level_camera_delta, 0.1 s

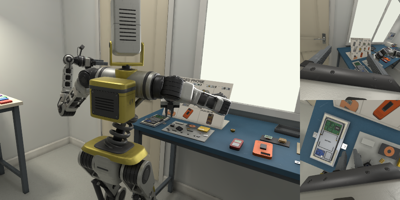R 134 427 1265, 3 92 39, 100 -3 0, 21. L -289 139 1388, 91 7 41, 41 1 -91, 110. Base. Camera 500, 1 26 97, 100 -4 0

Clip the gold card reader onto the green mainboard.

R539500491500532506500 L500500500 B500500500
